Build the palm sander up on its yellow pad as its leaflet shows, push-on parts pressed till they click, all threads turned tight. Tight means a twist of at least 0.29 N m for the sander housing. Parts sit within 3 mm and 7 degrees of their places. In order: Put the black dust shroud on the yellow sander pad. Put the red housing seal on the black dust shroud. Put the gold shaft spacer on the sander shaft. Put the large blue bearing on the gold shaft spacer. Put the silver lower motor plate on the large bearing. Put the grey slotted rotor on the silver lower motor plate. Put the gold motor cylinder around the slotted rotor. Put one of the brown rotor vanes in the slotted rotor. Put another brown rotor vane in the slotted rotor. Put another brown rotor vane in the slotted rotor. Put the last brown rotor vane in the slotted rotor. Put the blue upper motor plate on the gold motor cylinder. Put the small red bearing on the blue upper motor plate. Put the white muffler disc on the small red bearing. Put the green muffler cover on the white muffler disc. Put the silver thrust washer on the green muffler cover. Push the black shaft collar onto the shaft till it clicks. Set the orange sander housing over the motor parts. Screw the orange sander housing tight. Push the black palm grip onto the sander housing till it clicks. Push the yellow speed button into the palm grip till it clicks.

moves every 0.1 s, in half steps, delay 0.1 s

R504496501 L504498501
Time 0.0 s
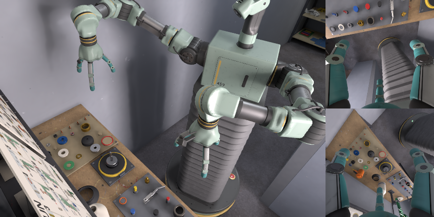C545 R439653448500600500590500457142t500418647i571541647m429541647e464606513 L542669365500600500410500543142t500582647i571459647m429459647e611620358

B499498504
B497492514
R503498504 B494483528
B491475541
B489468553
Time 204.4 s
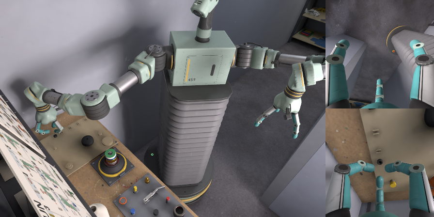C545 R381728433500600500511499401027t500478633i518511633m481511633e447660411 L626673408500600500401500487142t500582647i571459647m429459647e682629447

R500548502
R500546502
R501534504
R503518504
hold
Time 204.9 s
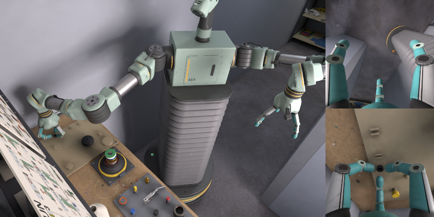C545 R381737433500600500512500401027t500478633i518511633m481511633e447666412 L625673408500600500401500487142t500582647i571459647m429459647e682629447

R502500502
Rt500505500i496498500m504498500
Rt500506500i496497500
Rt500506500i496497500m504497500
Rt500504500i496497500m504497500
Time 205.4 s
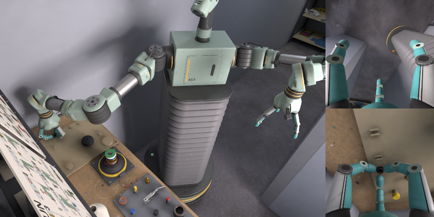C545 R381737433500600500512500401018t500484633i515508633m484509633e447667412 L626673408500600500401500487142t500582647i571459647m429459647e682629447

Rt500504500i495498500m504497500
Rt500504500i495498500m504498500
Rt500504500i495498500m505498500
Rt500500499i499499499m501500499
Rt500503497i495497496m505497496
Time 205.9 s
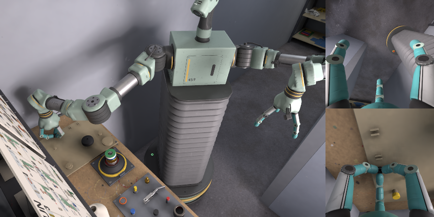C545 R381737433500600500511500401011t500487634i511507634m488507634e447667412 L626673408500600500401500487142t500582647i571459647m429459647e682629447

hold
Rt500505498i493496496m507496496
Rt500505497i492496495m508496495
Rt500506497i492495495
Ri491495494m509495494
Rt500507496i490494493m510495493
R502490502
R504476499t500508495i489494492m511494492
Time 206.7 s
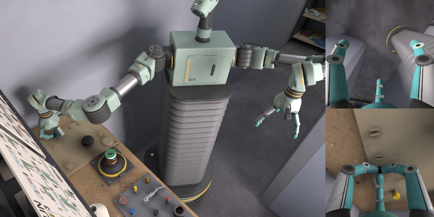C545 R381737433500600500511500401010t500487633i511507633m488507633e447666412 L626673408500600500401500487142t500582647i571459647m429459647e682629447

R523458492i488493491m512493491
R550446476
R582442462t500509494i487492490m514493490
R604444447
R617450443t500511493i486492489m515492489
